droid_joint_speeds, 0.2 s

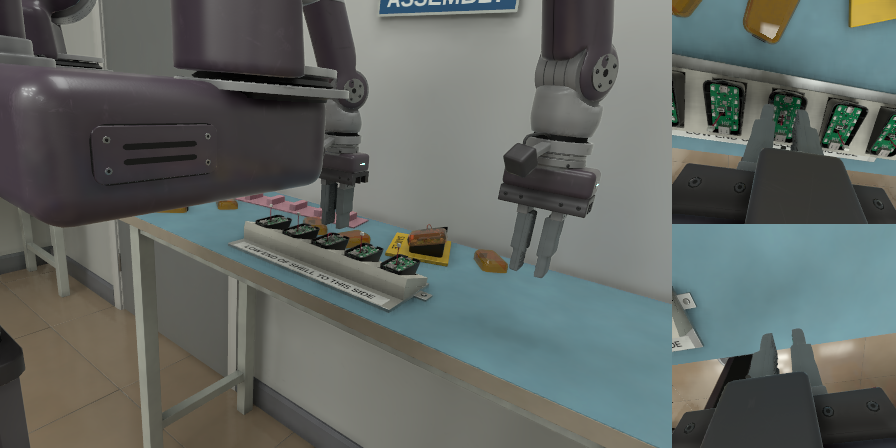R joints 26 27 36 98 1 19 -28, 372 -343 117, -1 1 -100, 1 -100 -1, 18. L joints -27 46 23 90 0 20 27, 425 1 78, 1 -1 -100, 0 -100 1, 22. Torso joints 783. Base. Camera -181 -448 302, 77 57 -30, 61 -79 8

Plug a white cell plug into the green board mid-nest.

[0.00, 0.00, 0.00, 0.00, 0.00, 0.00, 0.00, 0.81, 0.01, -0.02, -0.02, -0.01, 0.00, 0.05, -0.01, 0.77, 0.000, 0.000, 0.000, 0.00]
